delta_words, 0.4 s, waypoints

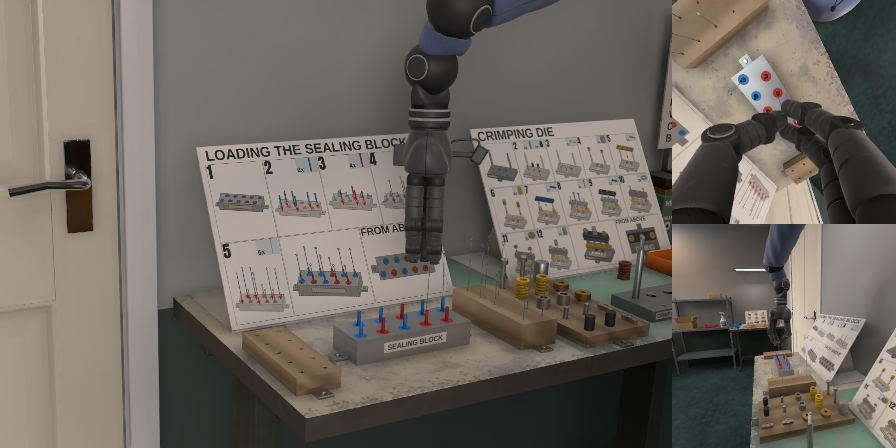R 144 402 1357, 1 100 -9, -15 -9 -98, 0, tips 0 -7 176, 15 6 178, -15 5 177. Base. Camera 559, 1 26 96, 100 -3 0

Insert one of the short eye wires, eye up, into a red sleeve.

R right 1 down 7t500506498i500495498m500496499
